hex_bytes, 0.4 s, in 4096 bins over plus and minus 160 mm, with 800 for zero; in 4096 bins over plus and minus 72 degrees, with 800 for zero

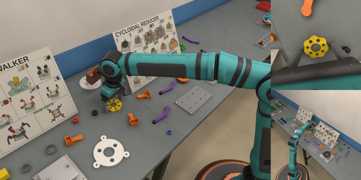R -47 727 666, 0 100 0, -58 0 -81, 92. Base. Camera 741, 5 69 72, 100 -7 0

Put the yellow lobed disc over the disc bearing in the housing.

803804807800800800862800800800
